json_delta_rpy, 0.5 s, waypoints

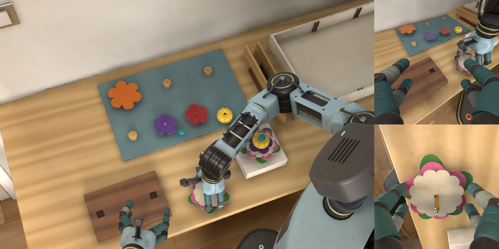R 357 3 50, 1 1 -100, 74 -67 1, 92, tips 19 -54 131, 19 54 131, -19 55 131, -19 -56 131. L 429 202 210, 33 -80 -50, -92 -38 0, 81, tips 19 49 131, 19 -49 131, -19 -49 131, -19 49 131. Base. Camera 150 486 1476, 24 -39 -89, -82 -56 3

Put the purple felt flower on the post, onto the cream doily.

{"right": {"position": {"x": 10.3, "y": -4.9, "z": 43.4}, "rotation": {"roll": 0.5, "pitch": -0.7, "yaw": -0.8}, "grip": 0.70, "thumb": {"thumb_x": 0.0, "thumb_y": 6.5, "thumb_z": -0.3}, "index": {"index_x": 0.0, "index_y": -7.7, "index_z": 0.4}, "middle": {"middle_x": 0.0, "middle_y": -8.1, "middle_z": 0.6}, "ring": {"ring_x": 0.0, "ring_y": 8.9, "ring_z": 0.5}}, "left": {"position": {"x": 0.1, "y": 0.0, "z": 0.0}, "thumb": {"thumb_x": 0.0, "thumb_y": 0.2, "thumb_z": 0.0}, "index": {"index_x": 0.0, "index_y": -0.2, "index_z": 0.3}, "middle": {"middle_x": 0.0, "middle_y": 0.4, "middle_z": 0.7}, "ring": {"ring_x": 0.0, "ring_y": -0.7, "ring_z": -0.3}}, "base": {"forward": 0.1, "left": -0.1, "turn_left": 0.0}}
